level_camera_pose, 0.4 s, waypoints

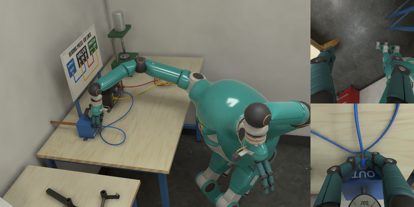R -422 1105 1456, -9 100 2, -25 0 -97, 7, tips 0 -12 144, 12 11 146, -12 14 146. L 231 804 738, 0 100 0, -47 0 88, 126, tips 0 75 145, 12 -74 147, -12 -74 147. Base. Camera 1989, -5 56 83, 100 10 0
R394776614491600502475500403007t500500500i500500500m500500500 L558701435500600500453500588126t500500500i500500500m500500500 B500500500

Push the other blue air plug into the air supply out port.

R395776614491600502475500403032t500483500i500516500m500514500
